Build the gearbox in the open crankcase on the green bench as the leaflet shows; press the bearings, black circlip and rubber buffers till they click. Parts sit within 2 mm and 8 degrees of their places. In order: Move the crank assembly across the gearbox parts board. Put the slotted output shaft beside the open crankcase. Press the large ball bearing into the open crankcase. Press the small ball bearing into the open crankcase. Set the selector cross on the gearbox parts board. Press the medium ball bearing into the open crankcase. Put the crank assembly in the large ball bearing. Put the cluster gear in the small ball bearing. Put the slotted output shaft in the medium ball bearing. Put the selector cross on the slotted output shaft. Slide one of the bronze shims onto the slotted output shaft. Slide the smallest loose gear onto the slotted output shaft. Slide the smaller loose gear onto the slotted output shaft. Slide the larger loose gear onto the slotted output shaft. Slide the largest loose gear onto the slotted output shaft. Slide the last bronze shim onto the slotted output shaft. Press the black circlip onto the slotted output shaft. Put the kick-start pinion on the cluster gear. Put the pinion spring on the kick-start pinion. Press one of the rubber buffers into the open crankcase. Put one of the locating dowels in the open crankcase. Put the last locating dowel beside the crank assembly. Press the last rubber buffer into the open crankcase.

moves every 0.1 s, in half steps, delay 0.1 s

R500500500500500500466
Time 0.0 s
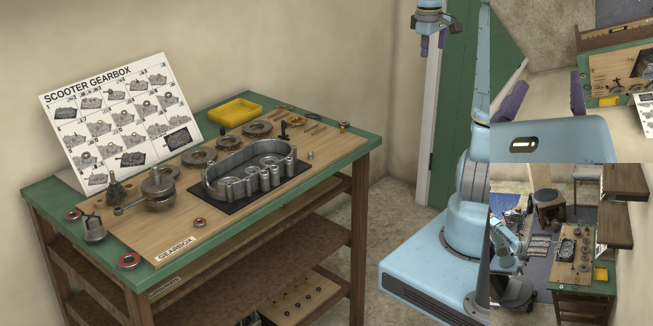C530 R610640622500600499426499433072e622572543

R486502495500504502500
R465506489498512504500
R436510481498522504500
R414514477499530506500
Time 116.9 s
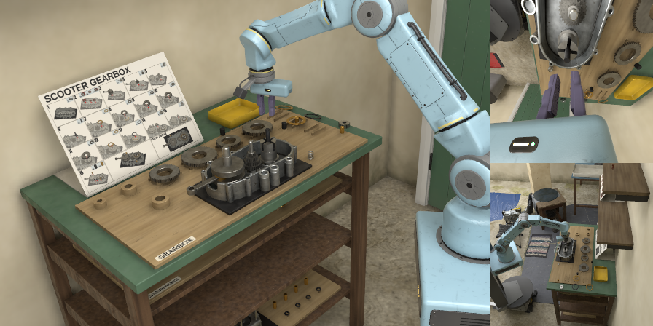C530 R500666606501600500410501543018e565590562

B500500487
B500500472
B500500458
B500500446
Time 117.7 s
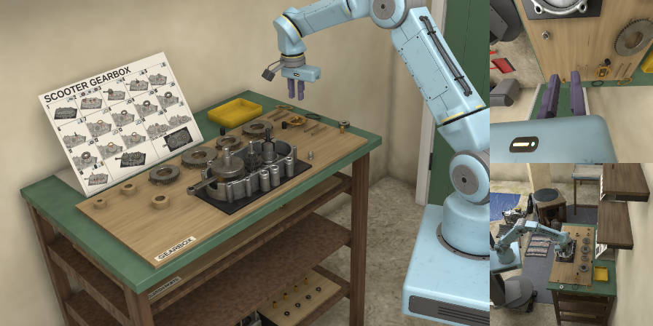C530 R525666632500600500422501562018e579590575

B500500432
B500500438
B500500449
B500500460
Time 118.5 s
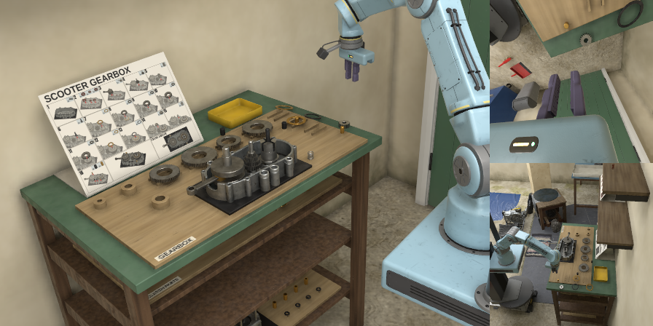C530 R566666656500600500443500582018e600590586

hold
hold
R483512508502494500540
R463526515502486500540
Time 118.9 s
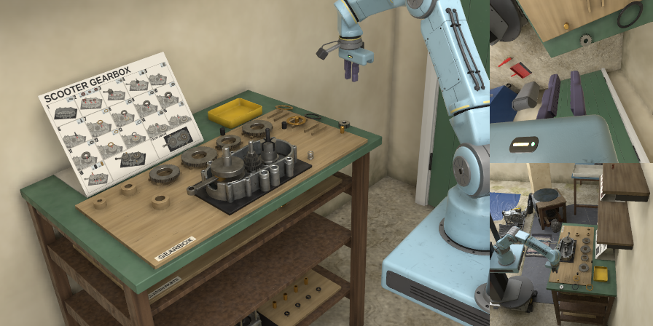C530 R565666656500600500443501582018e600590586

R444540521504478498540
R432550528506472497540
R422556531508468497536
R423558533508468497500
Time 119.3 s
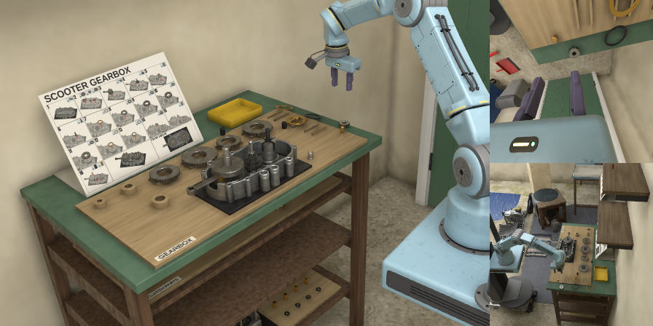C530 R556673659501600502433499574043e593597592

R424556531506470497500
R423556533506470496500
R423556533508468495500
R424554531508470495500
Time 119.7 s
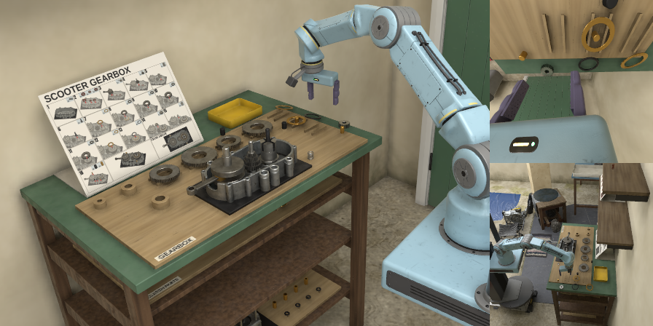C530 R537687667503600507416499554072e580613599

R432550528506474497500
R444542523504478498500
R463528517504484498500
R473518512504488498500
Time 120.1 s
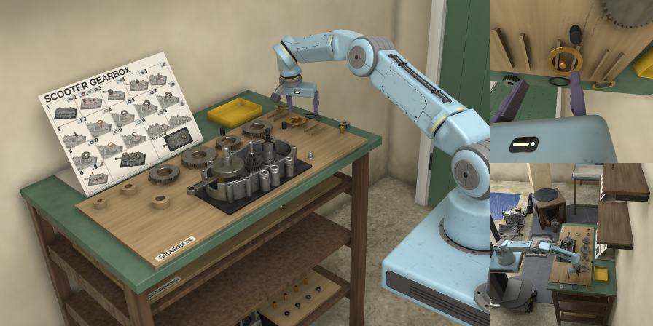C530 R522698673504599512406500535072e568632603

R489508507
R498502502
R500500500
hold
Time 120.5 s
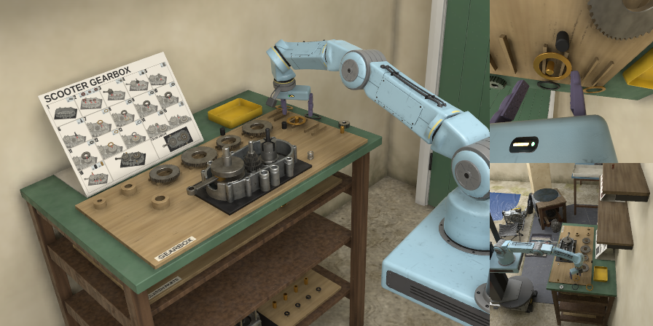C530 R519700675504599513405500530072e565638603

hold
hold
R496516502
R494530504
R500530502
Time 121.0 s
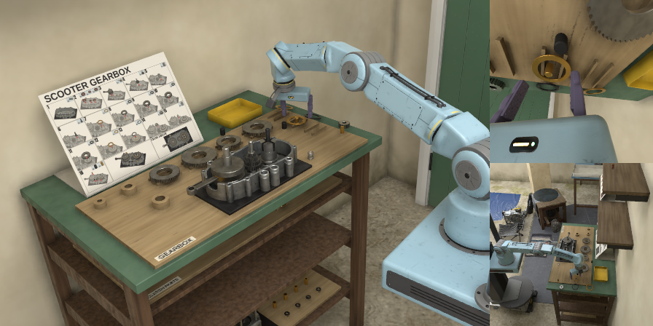C530 R518701675504599513405500530072e565639603

R506520499
R506510499
hold
hold
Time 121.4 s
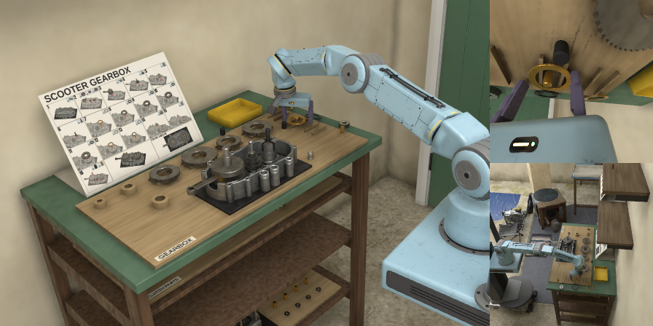C530 R519706675504599513405500530072e565641604

R500500500500500500480
hold
hold
hold
hold
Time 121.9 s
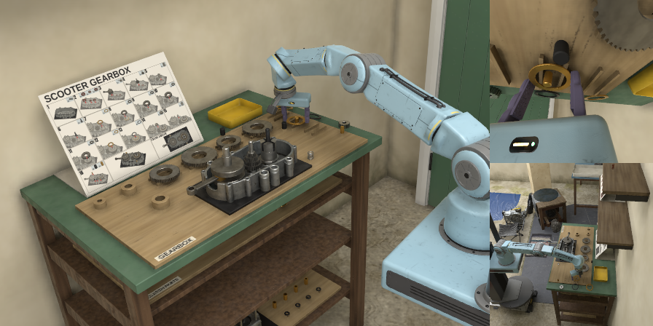C530 R519706675504599513405500530059e565641604

hold
R500496498500500500492
R499478494500502500500
R497454488498506500500
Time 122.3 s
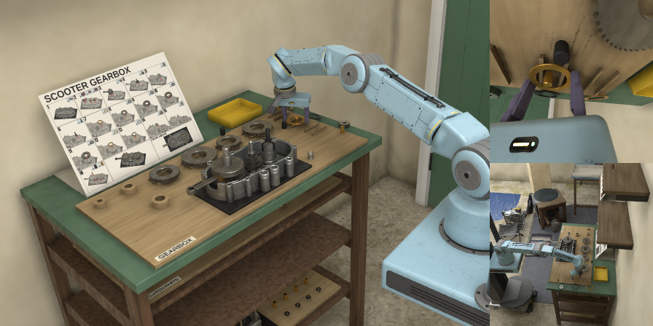C530 R519706675504599513405500530059e565640604

R492428475498512500500
R486412459500518500500e506428475
R483404447500522500500e505420465
R483410441498524500500
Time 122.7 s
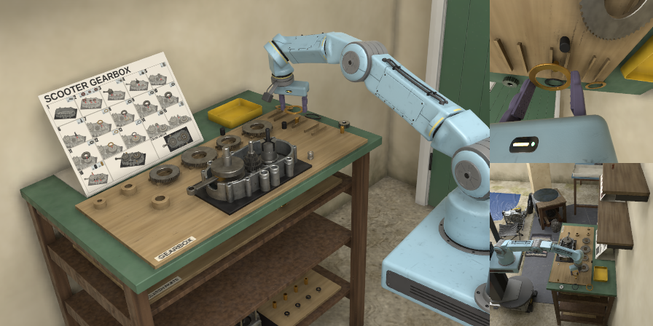C530 R517692669505599513408500538059e565629600

R478420430498526500500
R475432418498528500500
R470452406498532500500
R467474398498534500500
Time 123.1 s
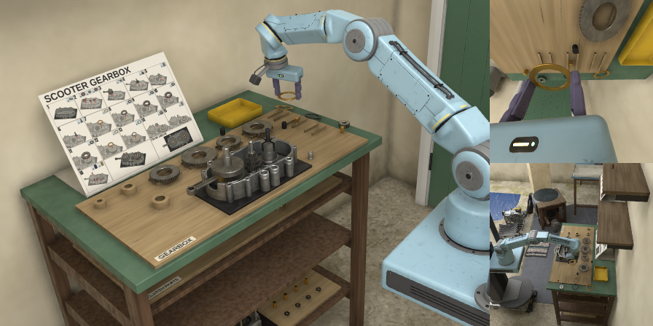C530 R513674654507599511417500556059e565612590

R467492394498534498500
R467502394500534498500
R465510397500534498500e486468451
R470512402500532500500
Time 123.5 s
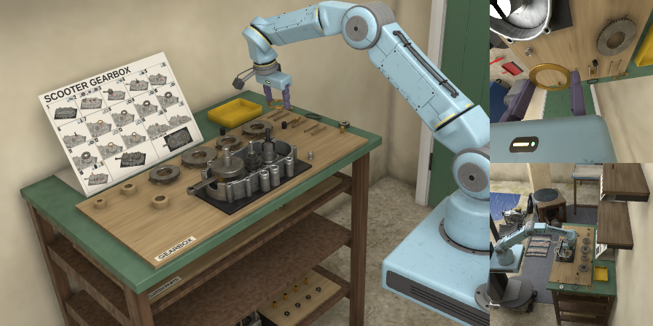C530 R505671632510599509435500576059e562601577

R475516420500526500500
R481520437500520500500
R489532467500512500500
R495544484498506500500
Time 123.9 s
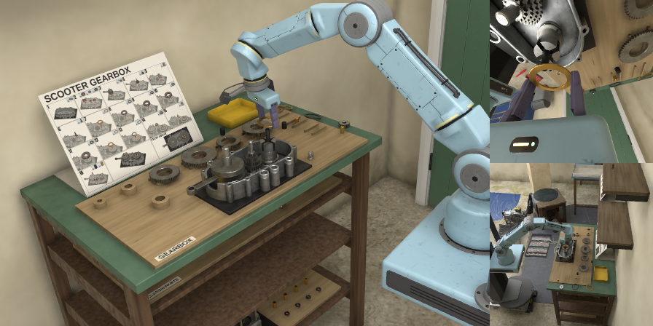C530 R500675614512599507452499588059e558596569

R498544496
R500534500
R500518500
R500506500
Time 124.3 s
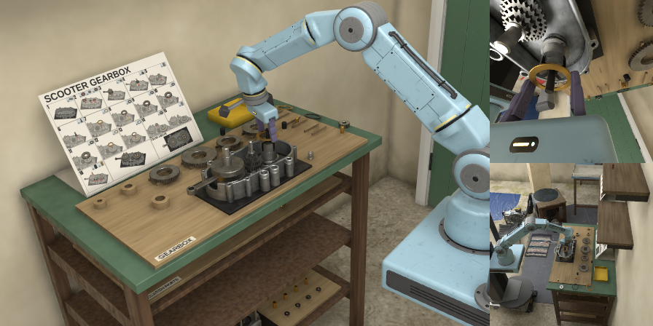C530 R499683612513599506454500589059e556599569

hold
hold
R500502500
R502506500502500500500
R502508500
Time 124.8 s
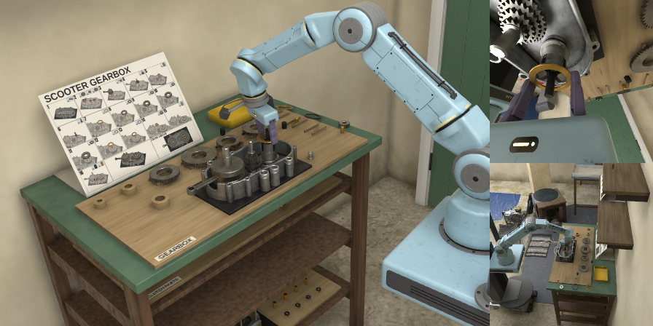C530 R499684612512599506454500589059e556599569

R500508500
R500510500500500498500
R500512500
R500510500
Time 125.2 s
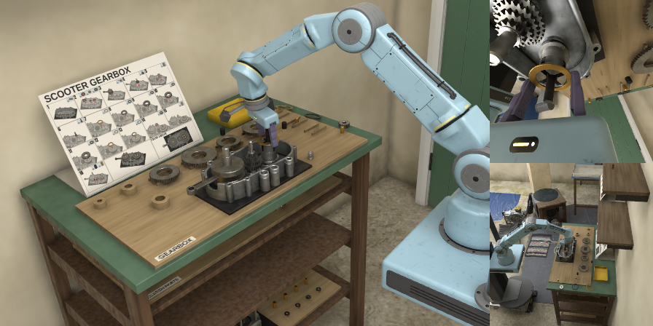C530 R499686612513599507454500589059e555600569

R500510500
R500510500
R500512500
R500510500
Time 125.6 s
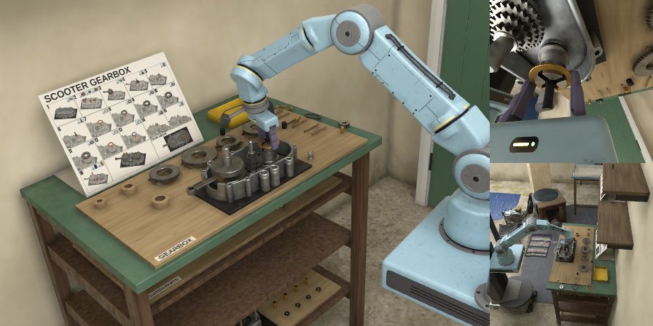C530 R499689612513599507454500589059e555601570

R500510500
R500510500
R500510500
R500508500
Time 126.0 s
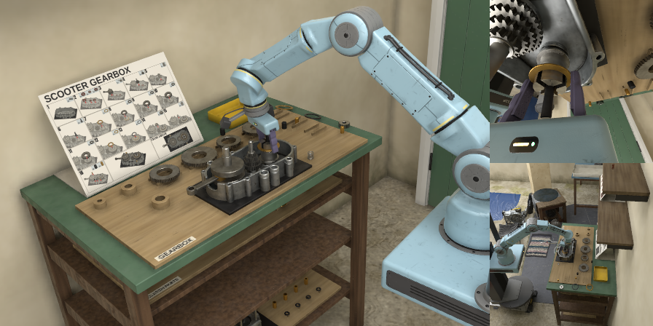C530 R499691612513599507454500589059e554602570

hold
hold
hold
R500498500500500500514
R500500500500500500509
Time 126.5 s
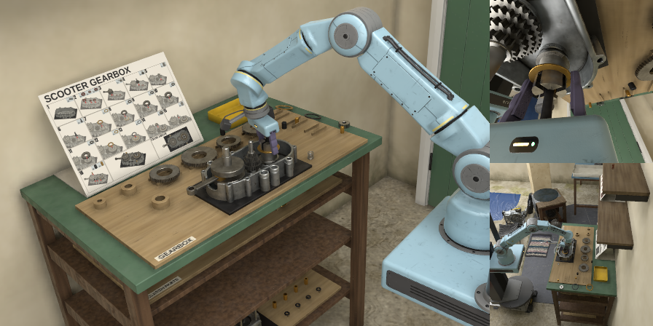C530 R499692612513599507454500589059e554602571

R500500500
hold
R500490500
R500470502
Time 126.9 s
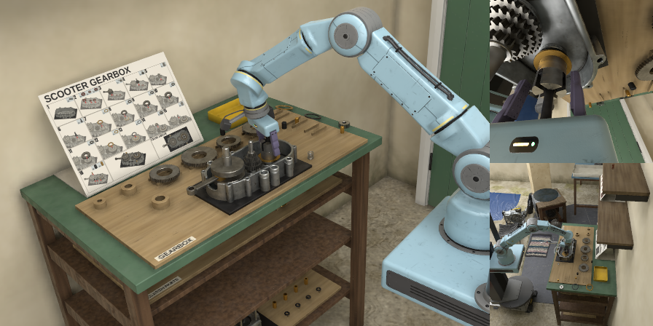C530 R499692612513599507454500589068e554602570

R500450502e516484497
R500432502
R498432502
R496444502
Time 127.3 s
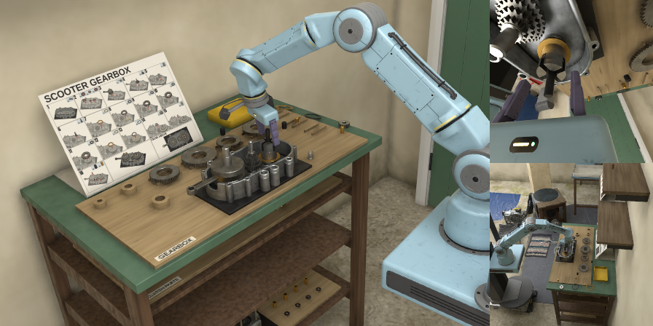C530 R499682612513599507454500589068e556599569

R489460513498502504462
R475472530497508508500
R460482546497512512500
R449490557497512514500
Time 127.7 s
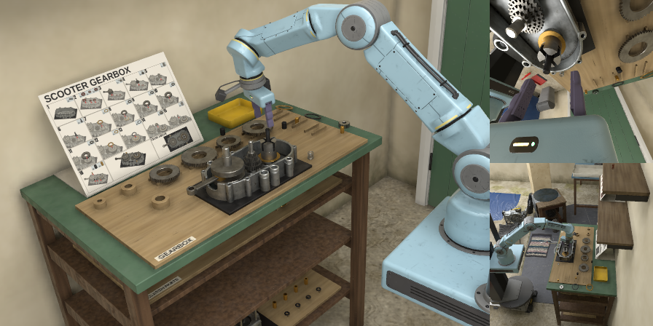C530 R496672615510599506456499590053e557599569

R445494561495514514500
R443520563493516517500
R447550559493516517500
R456574550495514514500
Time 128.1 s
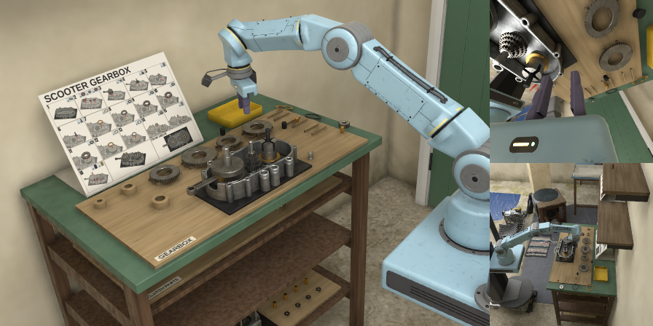C530 R484672628500600501467499594030e549615578

R465586537497512514500
R474584526497508512500
R482576522497506508500
R487558515497506506500
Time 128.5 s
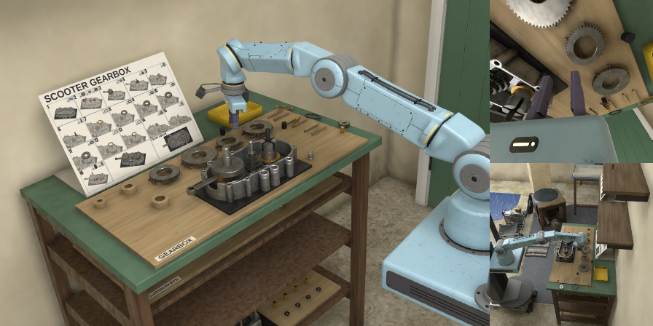C530 R476689637490599498475499597030e544635585

R491536509498504504500
R496516504
R498506500
hold
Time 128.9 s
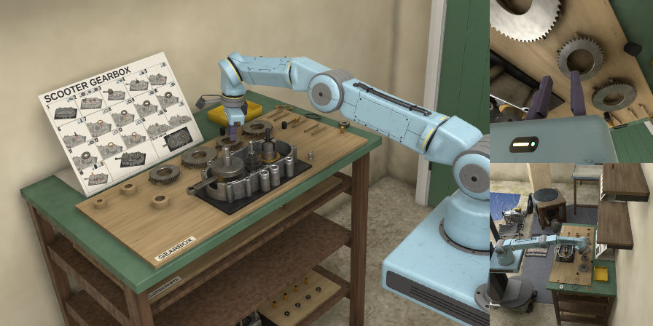C530 R474698639487599497478500598030e543644587

hold
R496516498
R494532495500500502500
R495534492
